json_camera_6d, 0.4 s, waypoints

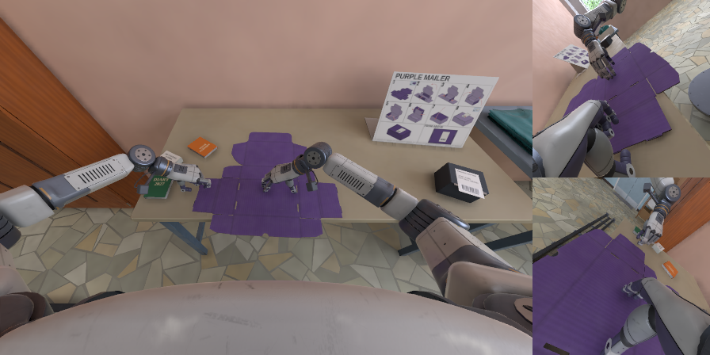R 53 49 698, 0 59 81, -100 -7 5, 96, tips 16 -12 123, 21 106 124, 4 106 125, -13 107 122, -28 104 102. L -266 47 699, 11 57 82, -99 16 2, 30, tips 16 -16 107, 16 -78 107, 6 -44 74, -10 -40 66, -21 -39 60. Base. Head 0 54. Camera 1401, 0 -58 -81
{"right": {"position": [0.053, 0.049, 0.698], "rotation": [-0.091, 0.807, -0.584, -0.996, -0.073, 0.054], "gripper": 0.096, "thumb": [0.016, -0.012, 0.123], "index": [0.021, 0.106, 0.124], "middle": [0.004, 0.106, 0.125], "ring": [-0.013, 0.107, 0.122], "little": [-0.028, 0.104, 0.102]}, "left": {"position": [-0.266, 0.047, 0.699], "rotation": [0.122, 0.809, -0.575, -0.987, 0.161, 0.016], "gripper": 0.030, "thumb": [0.016, -0.016, 0.107], "index": [0.016, -0.078, 0.107], "middle": [0.006, -0.044, 0.074], "ring": [-0.010, -0.040, 0.066], "little": [-0.021, -0.039, 0.060]}, "base": [0.000, 0.000, 0.000], "head": [0.000, 0.948]}

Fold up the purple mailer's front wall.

{"right": {"position": [0.053, 0.060, 0.712], "rotation": [-0.091, 0.808, -0.582, -0.996, -0.073, 0.053], "gripper": 0.096, "thumb": [0.015, -0.012, 0.124], "index": [0.021, 0.106, 0.124], "middle": [0.004, 0.106, 0.125], "ring": [-0.013, 0.107, 0.122], "little": [-0.028, 0.104, 0.102]}, "left": {"position": [-0.266, 0.050, 0.704], "rotation": [0.123, 0.809, -0.574, -0.987, 0.161, 0.015], "gripper": 0.030, "thumb": [0.016, -0.016, 0.107], "index": [0.016, -0.078, 0.108], "middle": [0.006, -0.043, 0.074], "ring": [-0.010, -0.040, 0.066], "little": [-0.021, -0.039, 0.060]}, "base": [0.000, 0.001, 0.000], "head": [-0.003, 0.947]}
